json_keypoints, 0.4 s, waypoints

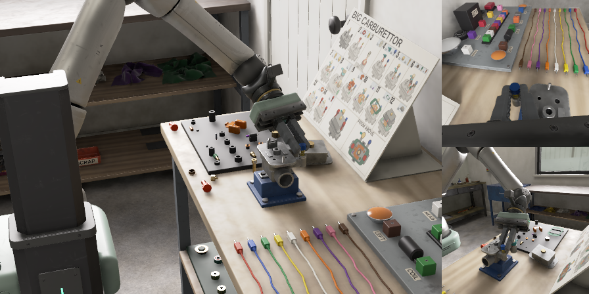R 21 -523 964, -84 -23 -50, -26 96 0, 13. Camera -1285 -23 1649, 87 -22 -44, -26 -96 -3
{"arm": {"points": [121.7, -495.5, 1023.7, 25.9, -539.0, 963.6, 17.1, -506.7, 963.6]}}

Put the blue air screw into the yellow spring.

{"arm": {"points": [121.8, -495.3, 1024.3, 27.3, -543.7, 964.2, 15.9, -501.7, 964.1]}}
